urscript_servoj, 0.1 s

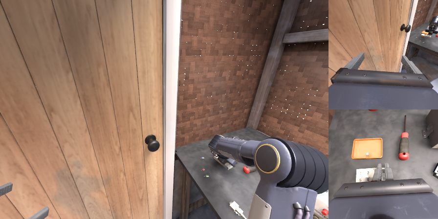R joints 7 21 -15 95 115 -50 94, 471 -522 836, 14 -62 -77, -97 -23 0, 9. L joints -4 -45 -9 122 25 48 113, 310 235 1081, 81 -48 -33, -55 -81 -20, 110. Torso joints 329. Base. Camera 60 -25 1379, 89 -24 -40, -26 -97 0
servoj([0.1167, 0.3640, -0.2643, 1.6655, 2.0129, -0.8725, 1.6400]) # right
rq_move(235) # right
servoj([-0.0636, -0.7773, -0.1553, 2.1286, 0.4430, 0.8361, 1.9647]) # left
rq_move(0) # left
set_torso([0.329])
set_base([0.000, 0.000, 0.0000])

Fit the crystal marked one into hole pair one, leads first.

servoj([0.1151, 0.3571, -0.2604, 1.6565, 2.0220, -0.8844, 1.6245]) # right
rq_move(255) # right
set_base([0.000, 0.000, 0.0003])
